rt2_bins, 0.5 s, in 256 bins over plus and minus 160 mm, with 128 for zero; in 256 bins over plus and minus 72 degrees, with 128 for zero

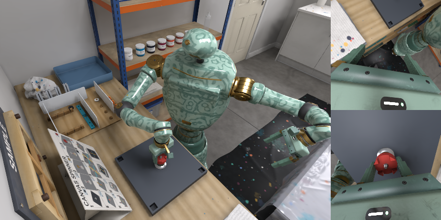R 465 -32 91, 1 0 -100, 88 -47 1, 57. L 360 411 274, 15 -54 -83, -96 -27 1, 110. Base. Camera 977 171 934, -68 -26 -68, -39 92 4

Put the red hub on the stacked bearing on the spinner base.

0 128 129 115 128 128 128 136 128 128 128 128 128 128 0 128 128 128
